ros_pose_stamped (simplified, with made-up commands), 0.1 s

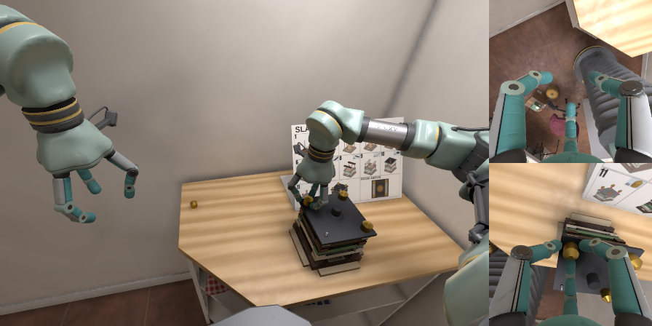R 433 -354 151, 0 0 -100, -48 -87 0, 31, tips 0 -24 146, 20 12 146, -20 11 146. L 451 108 316, 0 0 -100, 0 -100 0, 63, tips 0 40 147, 35 -20 147, -35 -20 147. Base. Camera 107 -33 604, 74 -29 -61, -36 -93 0
right_pose: {position: {x: 0.4330, y: -0.3544, z: 0.1515}, orientation: {x: -0.968, y: 0.250, z: 0.000, w: 0.001}}
right_gripper: {position: 0.0311}
right_thumb: {thumb_x: 0.0000, thumb_y: -0.0238, thumb_z: 0.1464}
right_index: {index_x: 0.0204, index_y: 0.0121, index_z: 0.1463}
right_middle: {middle_x: -0.0202, middle_y: 0.0112, middle_z: 0.1462}
left_pose: {position: {x: 0.4512, y: 0.1082, z: 0.3158}, orientation: {x: -1.000, y: -0.001, z: 0.001, w: 0.001}}
left_gripper: {position: 0.0635}
left_thumb: {thumb_x: 0.0000, thumb_y: 0.0399, thumb_z: 0.1468}
left_index: {index_x: 0.0345, index_y: -0.0195, index_z: 0.1469}
left_middle: {middle_x: -0.0345, middle_y: -0.0195, middle_z: 0.1469}
base: {forward: 0.0000, left: 0.0000, turn_left: 0.000}

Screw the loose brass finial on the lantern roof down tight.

right_pose: {position: {x: 0.4327, y: -0.3537, z: 0.1517}, orientation: {x: -0.999, y: -0.039, z: 0.001, w: 0.002}}
right_gripper: {position: 0.0315}
right_thumb: {thumb_x: 0.0000, thumb_y: -0.0230, thumb_z: 0.1466}
right_index: {index_x: 0.0206, index_y: 0.0122, index_z: 0.1464}
right_middle: {middle_x: -0.0204, middle_y: 0.0115, middle_z: 0.1463}
left_pose: {position: {x: 0.4512, y: 0.1083, z: 0.3158}, orientation: {x: -1.000, y: -0.001, z: 0.001, w: 0.000}}
left_gripper: {position: 0.0637}
left_thumb: {thumb_x: 0.0000, thumb_y: 0.0407, thumb_z: 0.1469}
left_index: {index_x: 0.0349, index_y: -0.0196, index_z: 0.1470}
left_middle: {middle_x: -0.0349, middle_y: -0.0196, middle_z: 0.1470}
